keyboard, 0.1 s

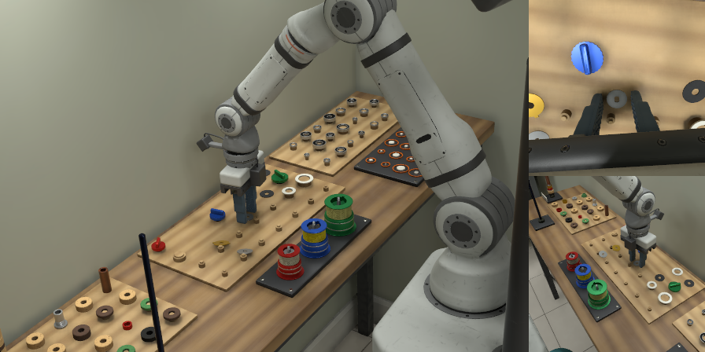R -104 972 1538, 0 100 0, 43 0 90, 34. Camera 994, -3 50 87, 100 7 0

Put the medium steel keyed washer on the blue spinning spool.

-
